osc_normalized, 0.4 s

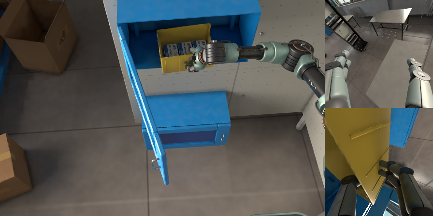R 509 -653 1250, 34 -49 -80, -4 85 -53, 1, tips 0 -12 144, 12 8 146, -12 5 146. L 432 604 1586, 56 58 -59, 45 -81 -37, 126, tips 0 75 145, 12 -74 147, -12 -74 147. Camera 605 206 2386, 2 -49 -87, -100 5 -5

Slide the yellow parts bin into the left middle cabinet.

[-0.023, -0.206, 0.000, -0.008, -0.002, -0.063, 1.00, 0.000, 0.000, 0.000, 0.000, 0.000, 0.000, 0.000, 0.000, 0.000, -0.001, 0.004, -0.001, 0.000, 0.000, 0.000, -1.00, 0.000, 0.000, 0.000, 0.000, 0.000, 0.000, 0.000, 0.000, 0.000]
